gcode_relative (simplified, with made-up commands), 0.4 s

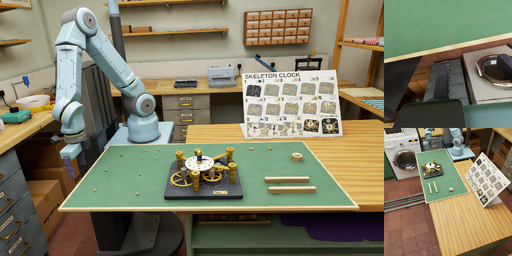R -87 -344 42, 1 0 -100, -1 -100 0, 72. Base. Camera 364 -1122 482, -6 92 -38, 100 4 -5

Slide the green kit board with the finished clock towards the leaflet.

G91 G1 X-0.9 Y0.5 Z-0.4 A0.2 B0.3 C0.4 S72.0
